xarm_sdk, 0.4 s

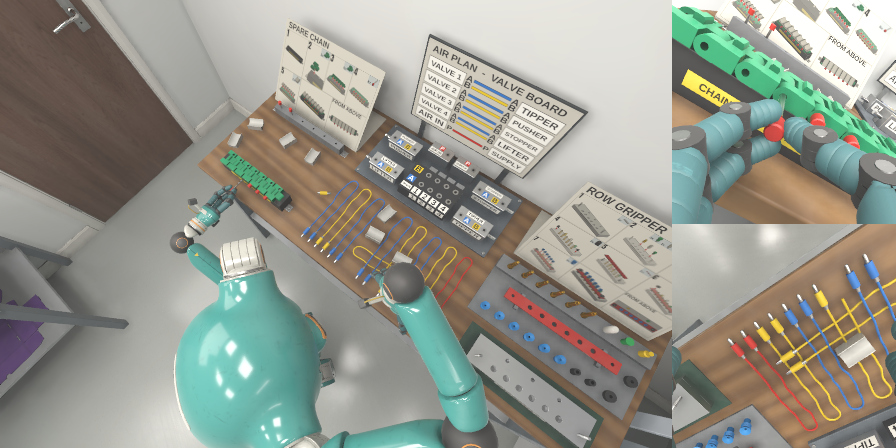R 372 11 1088, 0 0 -100, 0 100 0, 126, tips 0 -75 146, 12 74 147, -12 74 147. L 40 563 916, 84 54 -5, 49 -71 51, 0, tips 0 7 145, 12 -10 147, -12 -9 146. Base. Camera 251 -63 1905, 8 36 -93, 93 -35 -6
right.set_servo_cartesian([372.0, 10.9, 1087.6, 180.0, 0.0, 179.9])
right.set_gripper_position(850)
right.move_thumb(0.0, -74.9, 145.6)
right.move_index(11.5, 73.6, 146.7)
right.move_middle(-11.5, 73.6, 146.7)
left.set_servo_cartesian([39.7, 563.0, 916.1, 95.8, -59.1, 117.8])
left.set_gripper_position(0)
left.move_thumb(0.0, 7.5, 144.6)
left.move_index(11.5, -9.6, 146.6)
left.move_middle(-11.5, -9.0, 145.8)
base.move(0.0, 0.0, 0.0)

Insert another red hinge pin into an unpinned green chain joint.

right.set_servo_cartesian([371.9, 10.8, 1087.6, 180.0, 0.0, 179.9])
left.set_servo_cartesian([50.4, 569.5, 916.2, 95.8, -59.2, 117.8])
left.move_thumb(0.0, 1.0, 141.6)
left.move_index(11.5, -4.0, 144.5)
left.move_middle(-11.5, -4.6, 144.7)
base.move(0.1, -0.2, 0.0)
